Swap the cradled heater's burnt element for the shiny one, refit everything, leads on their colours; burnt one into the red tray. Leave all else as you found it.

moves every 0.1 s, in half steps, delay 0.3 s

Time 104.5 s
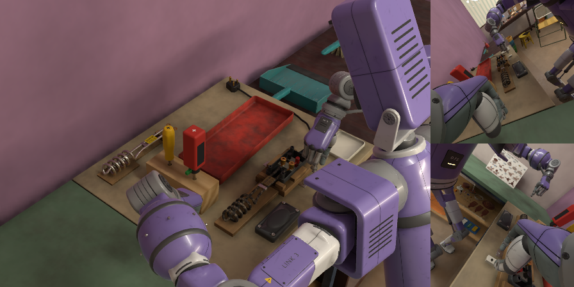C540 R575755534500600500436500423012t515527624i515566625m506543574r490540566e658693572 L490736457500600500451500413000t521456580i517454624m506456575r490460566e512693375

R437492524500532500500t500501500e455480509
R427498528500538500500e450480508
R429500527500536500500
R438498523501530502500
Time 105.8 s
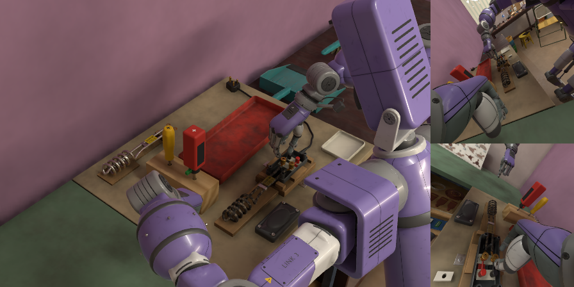C540 R552751542500600500412500453010t515529624i515565625m506543574r490540566e642686573 L490736457500600500451500413000t521456580i517454624m506456575r490460566e512693375

R500524500
R500514500
hold
hold
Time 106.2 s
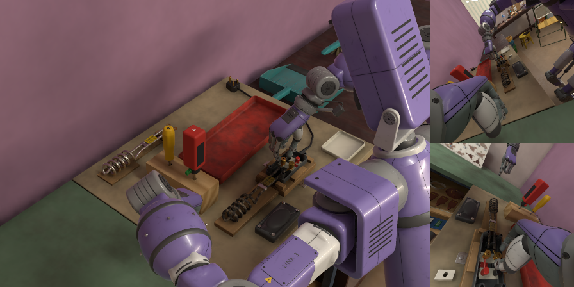C540 R552754542500600500412500453010t515529624i515565625m506543574r490540566e642688574 L490736457500600500451500413000t521456580i517454624m506456575r490460566e512693375

Rt500502500i500498500
R501502502t499505500i500495500
hold
Rt499505500i500495500
R498500501t500505500i500500499
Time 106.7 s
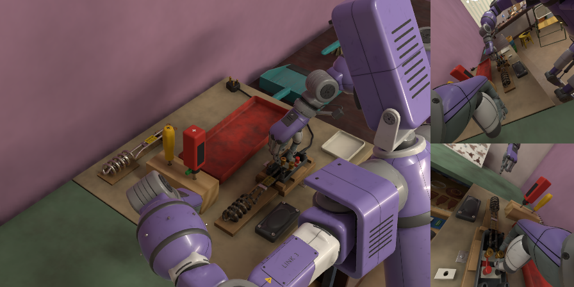C540 R552756542500600500412500453008t516530624i515564625m506543574r490540566e641689574 L490736457500600500451500413000t521456580i517454624m506456575r490460566e512693375

Rt500505500
Rt501504499i501494499
Rt501509496i502487497m500500497r500500498
Rt501515494i503481494r500500497
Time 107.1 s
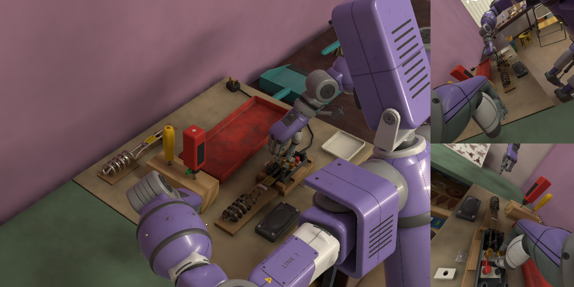C540 R552756542500600500412500453003t515534625i515562626m506543574r490540566e641689574 L490736457500600500451500413000t521456580i517454624m506456575r490460566e512693375

Rt501517493i503481493m500500497
Rm500500497r500500497
R500500500500496500500m500500497r500500497 L500500500
R500500500500488500500m500500497
R500500500500480500500m500500497r500500497
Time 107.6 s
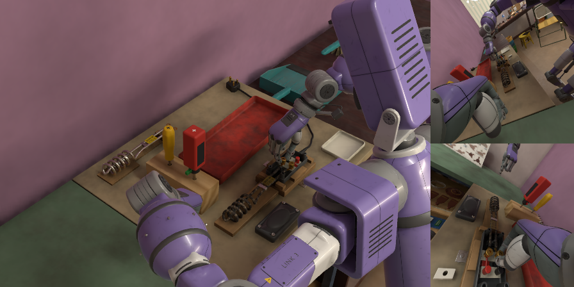C540 R552756542500600500412500453001t515535624i516560625m506544572r490540564e641689574 L490736457500600500451500413000t521456580i517454624m506456575r490460566e512693375

R500500500500474500500
R500500500500470500500m500500497r500501497e484508501
R500500500500464500500
R500500500500462500500t501516494m500500497r500501498
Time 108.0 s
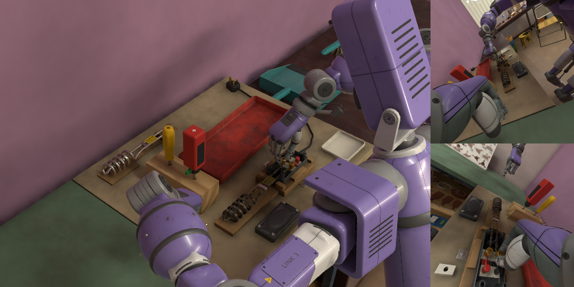C540 R552756542500600500416500445001t515536624i516560625m507544568r490540560e641690574 L490736457500600500451500413000t521456580i517454624m506456575r490460566e512693375

R500500500500464500500
R500498500500464500500
R500498500500458500500m500501498r500501499
R500500500500434500500e444510497
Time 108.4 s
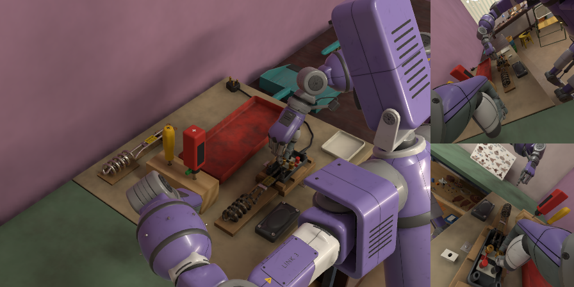C540 R552756542500600500433500426001t515536624i516560625m507544565r490541557e637693574 L490736457500600500451500413000t521456580i517454624m506456575r490460566e512693375

R500500500500408500500
R500500500500398500500e408508486
R502500499500400500500
R502498499500436500500
